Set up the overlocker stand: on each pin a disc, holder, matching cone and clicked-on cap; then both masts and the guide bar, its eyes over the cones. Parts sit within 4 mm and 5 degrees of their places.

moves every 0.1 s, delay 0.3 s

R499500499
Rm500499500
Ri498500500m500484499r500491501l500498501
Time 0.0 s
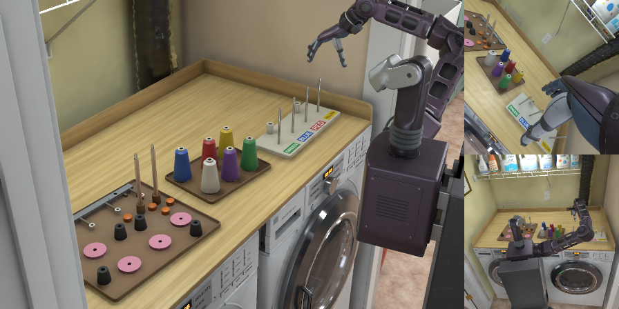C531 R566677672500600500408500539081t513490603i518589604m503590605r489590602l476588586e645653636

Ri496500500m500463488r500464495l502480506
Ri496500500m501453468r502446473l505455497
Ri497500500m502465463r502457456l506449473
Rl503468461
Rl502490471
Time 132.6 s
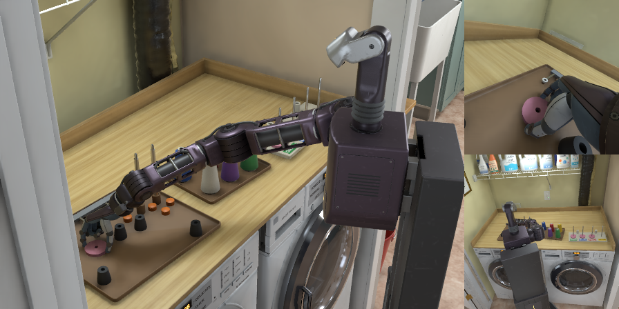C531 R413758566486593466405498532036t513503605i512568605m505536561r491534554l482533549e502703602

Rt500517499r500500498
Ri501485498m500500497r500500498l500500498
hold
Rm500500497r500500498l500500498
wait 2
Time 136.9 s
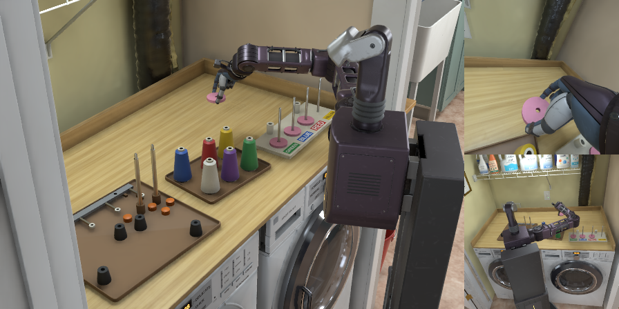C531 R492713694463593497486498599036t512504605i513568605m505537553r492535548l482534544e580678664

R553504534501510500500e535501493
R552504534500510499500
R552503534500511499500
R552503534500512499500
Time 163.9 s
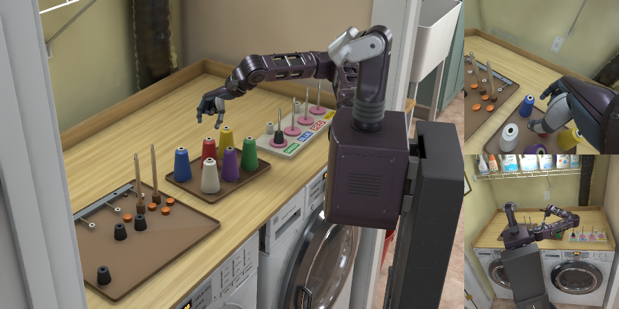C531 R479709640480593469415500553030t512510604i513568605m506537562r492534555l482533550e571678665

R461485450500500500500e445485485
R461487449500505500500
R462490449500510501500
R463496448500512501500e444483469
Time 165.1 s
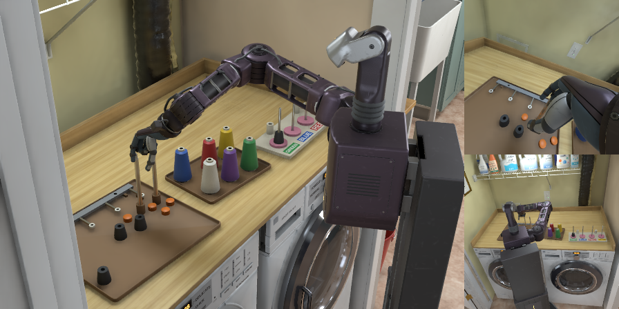C531 R441717591473593475432499573030t512510604i513568605m506537562r492534555l482533550e514664634

R501546498500507500500e491528491
R502532498500504501500e494520493
R502517498
hold
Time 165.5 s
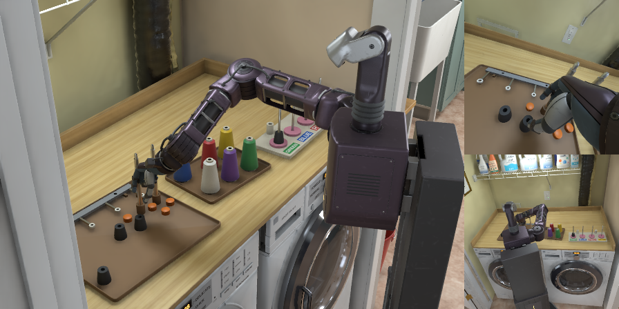C531 R440739591469593479443499582030t512510604i513568605m506537562r492534555l482533550e508674628

hold
hold
hold
hold
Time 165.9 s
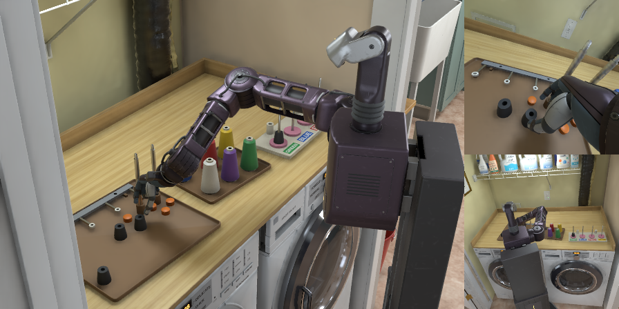C531 R440743590468593480444499583030t512510604i513568605m506537562r492534555l482533550e507676627

R502499499
R503499499
hold
hold
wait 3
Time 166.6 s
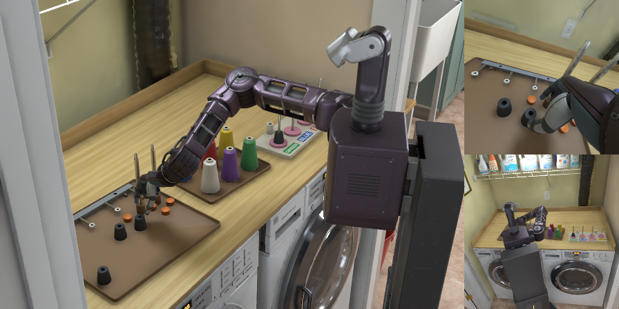C531 R441743590468593480444499583030t512510604i513568605m506537562r492534555l482533550e507676628

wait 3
R499507498500501499500
R498516497
R497523496
R497523496
R498518496
R499513497
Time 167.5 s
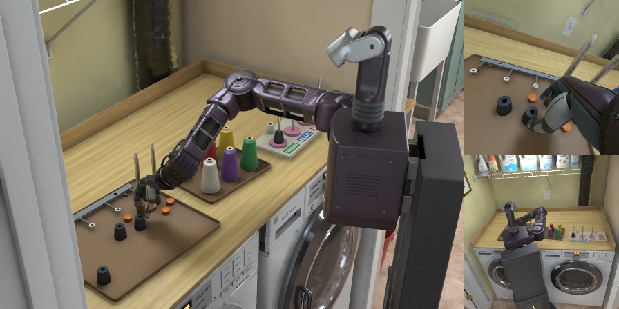C531 R440748590469593480444500583030t512510604i513568605m506537562r492534555l482533550e506680626

R499507498
hold
hold
hold
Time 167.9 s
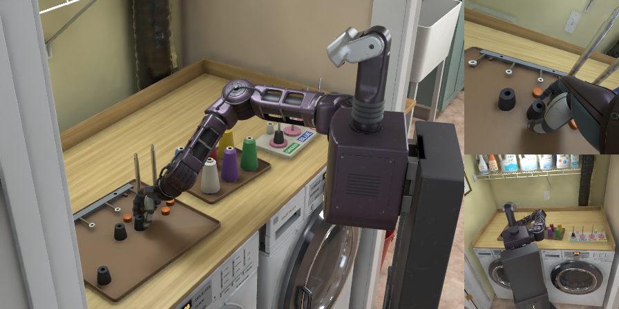C531 R439754589469593480444500583030t512510604i513568605m506537562r492534555l482533550e506684624

Rt501505500i500495500
hold
Rt500505500i500495500
Rt500504500i500495500
Rt500504500i500495500
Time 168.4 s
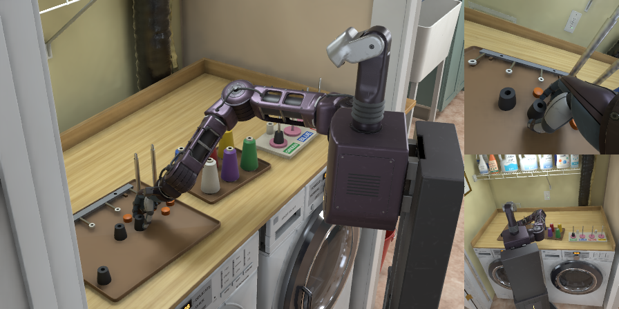C531 R439754589469593480444500583025t513513604i513564606m506537562r492534555l482533550e506684624

Rt500504500i500494500
Rt500504500i500494500
Rt500504500i500494500
Rt500502500i500497499
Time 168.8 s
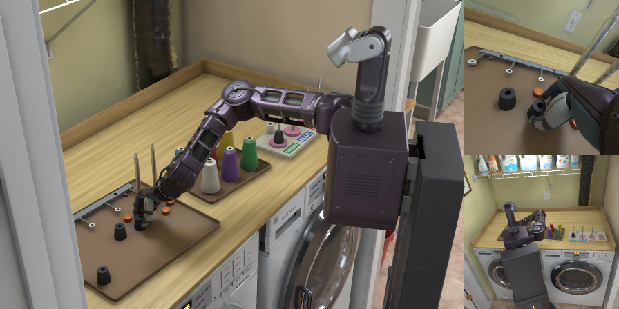C531 R439754589469593480444500583017t513518604i513558606m506537562r492534555l482533550e506684624

Rt500507499i501493498m500500498r500500499l500500499
Rt501512497i502488496m500500497r500500497l500500498
Rt501514496i502487496
R501499499t501515496i502486496m500500497l501500498
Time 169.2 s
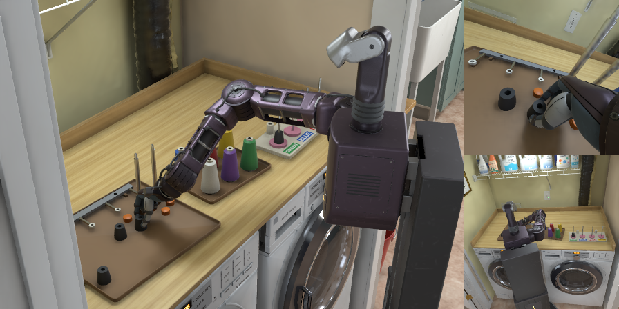C531 R439754589469593480444500583016t513518605i513556605m506537562r492534555l482533550e506684624

R501493498r500500498l501500498e499493499
R501484498i502485496m500500497r500500498
R501469498r500500498l500500498
R501458499
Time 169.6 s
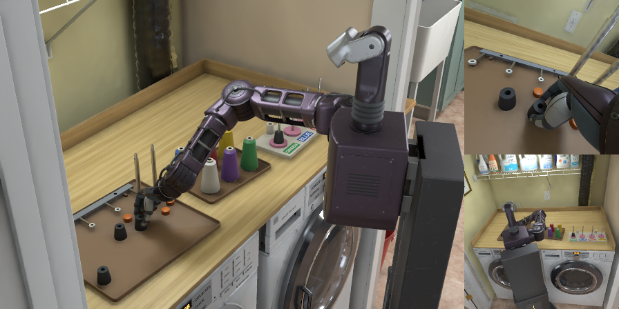C531 R439754589469593480444500583014t513520604i513555605m506537558r492534552l483533547e506683624

R501447499m500500498r500500498l500500498e504466505
R501441500t500510498i501490497m500500498r500500498e506454503
R501437500t501509499i501492498m500500498r500501498l500501498e508446499
R502436501t501510498i501490497m500500498e511447498
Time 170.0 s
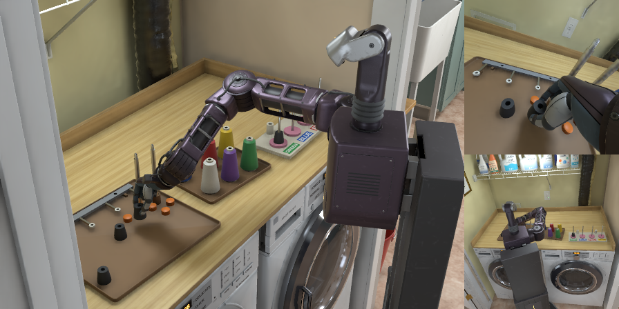C531 R439740589469593480444500583014t513520604i513555606m506537556r492533550l482533545e507675626

R504438507501500500500t501509499i501492498e516454503
R507441516r500501499e523456508
R512451530t500509498e529466519
R517461541r499501500e535477529
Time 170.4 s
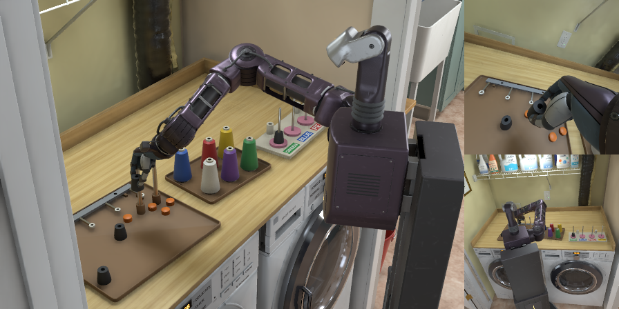C531 R439719590469593480444499583014t513519605i513555606m506537554r492534548l482534543e509660626

R521476551e538492537
R522489555t501510498r500501500
R523499557i501490497r500501499
R524503557t501512497i501489496l500501500
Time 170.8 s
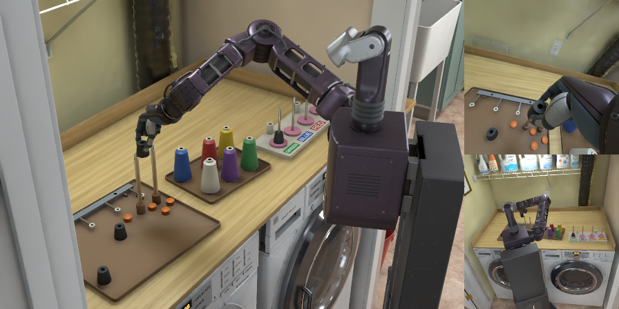C531 R445701605469593480444499583014t513519605i513555606m506537553r491535548l482534543e523646636

R526505556t501514497i502487496
R528505555t501515496i502486496
R530505553t501516496
R533505552
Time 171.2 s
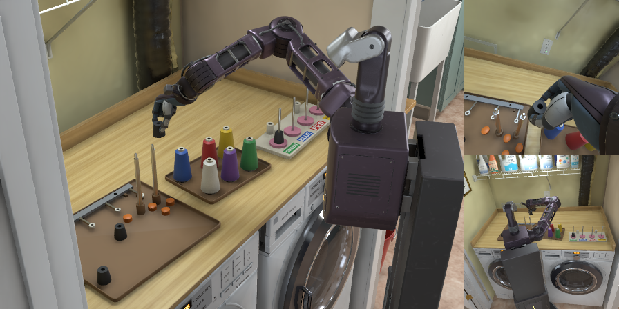C531 R453702627469593480444499583014t513519604i513555605m506537553r491536547l482535543e538651650

R536505549500501500500i503485495
R538504548
R541504547
R543505546
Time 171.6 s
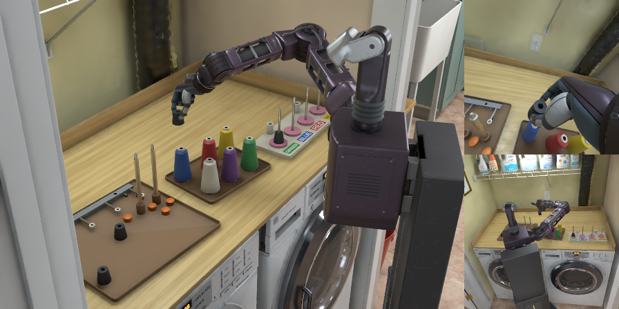C531 R465704647469593480444499583013t513520604i513555605m506537553r491536547l482535543e556660660

R544505544501501500500
R545506543
R545505541
R546506540
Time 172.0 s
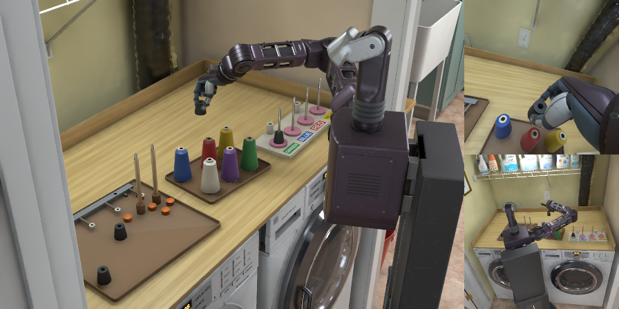C531 R481706665469593480445499583013t512520604i514555605m506537553r491536547l482535543e575673664

R548506539501501500500
R549507538500503500500
R550507537500506500500
R550507534500509500500e534513486
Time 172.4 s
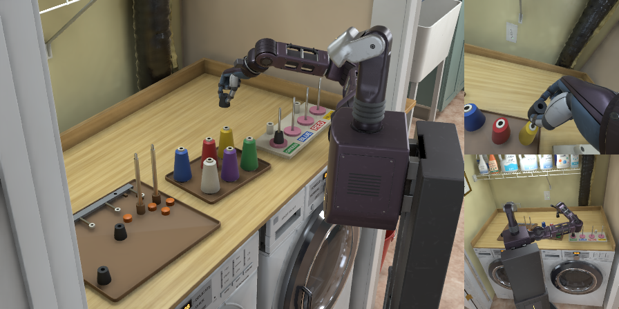C531 R498708680468593481445499584013t512520604i514555605m506537553r491536547l482535543e590686663

R552507533501512500500e535506485
R552506531501514500500t503515496m500501499e533501485
R553506530500515499500t502511497i500490497e529504485
R554507529500515499500t502507499i499494499
